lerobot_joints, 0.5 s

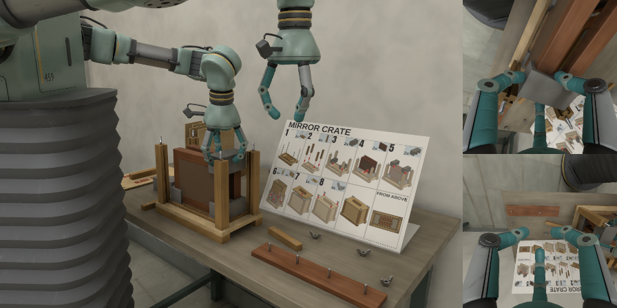R joints 101 17 -93 68 -119 115 84, 596 -93 1160, 0 0 -100, -34 94 0, 41, tips 0 -28 146, 25 14 146, -25 14 147. L joints 78 27 -86 108 -148 128 144, 449 126 1010, -1 18 -98, -32 93 17, 53, tips 0 35 146, 29 -17 146, -30 -17 146. Torso joints 486. Base. Camera 508 -770 1261, -4 96 -26, 100 4 -1
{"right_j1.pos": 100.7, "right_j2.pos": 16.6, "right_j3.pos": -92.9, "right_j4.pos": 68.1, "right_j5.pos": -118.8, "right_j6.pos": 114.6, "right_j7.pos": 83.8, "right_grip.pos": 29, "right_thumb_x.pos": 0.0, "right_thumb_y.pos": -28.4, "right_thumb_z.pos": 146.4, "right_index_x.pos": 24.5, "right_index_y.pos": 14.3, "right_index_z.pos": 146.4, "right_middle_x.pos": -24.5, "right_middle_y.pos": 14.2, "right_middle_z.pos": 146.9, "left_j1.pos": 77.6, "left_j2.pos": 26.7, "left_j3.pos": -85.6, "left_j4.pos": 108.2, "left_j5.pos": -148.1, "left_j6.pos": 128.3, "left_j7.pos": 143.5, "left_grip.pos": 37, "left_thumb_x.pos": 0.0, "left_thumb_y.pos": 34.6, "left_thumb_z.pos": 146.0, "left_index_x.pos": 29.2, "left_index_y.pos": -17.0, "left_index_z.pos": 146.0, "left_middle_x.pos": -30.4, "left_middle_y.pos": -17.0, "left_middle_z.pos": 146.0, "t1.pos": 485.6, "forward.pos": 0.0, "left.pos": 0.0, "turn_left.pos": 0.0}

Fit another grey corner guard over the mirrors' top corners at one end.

{"right_j1.pos": 100.7, "right_j2.pos": 16.6, "right_j3.pos": -92.9, "right_j4.pos": 68.0, "right_j5.pos": -118.8, "right_j6.pos": 114.6, "right_j7.pos": 83.7, "right_grip.pos": 29, "right_thumb_x.pos": 0.0, "right_thumb_y.pos": -28.5, "right_thumb_z.pos": 146.4, "right_index_x.pos": 24.6, "right_index_y.pos": 14.4, "right_index_z.pos": 146.3, "right_middle_x.pos": -24.8, "right_middle_y.pos": 14.4, "right_middle_z.pos": 147.0, "left_j1.pos": 77.1, "left_j2.pos": 26.7, "left_j3.pos": -85.8, "left_j4.pos": 108.0, "left_j5.pos": -148.3, "left_j6.pos": 127.9, "left_j7.pos": 143.6, "left_grip.pos": 27, "left_thumb_x.pos": 0.0, "left_thumb_y.pos": 20.4, "left_thumb_z.pos": 141.5, "left_index_x.pos": 11.7, "left_index_y.pos": -7.1, "left_index_z.pos": 139.3, "left_middle_x.pos": -13.1, "left_middle_y.pos": -5.5, "left_middle_z.pos": 139.0, "t1.pos": 485.6, "forward.pos": 0.0, "left.pos": -0.1, "turn_left.pos": 0.0}
